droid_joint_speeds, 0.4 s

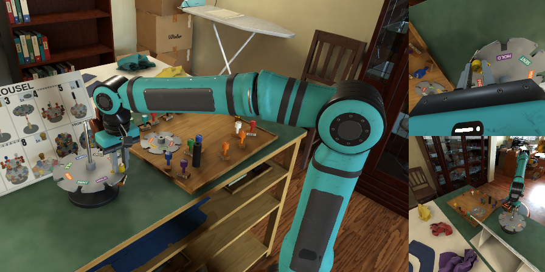R joints -28 -5 109 0 77 26, 533 256 927, 0 0 -100, -4 100 0, 22. Camera -179 600 1523, 62 -58 -53, -65 -76 7

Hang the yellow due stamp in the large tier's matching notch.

[0.00, 0.00, 0.00, 0.00, 0.00, 0.00, 0.62]
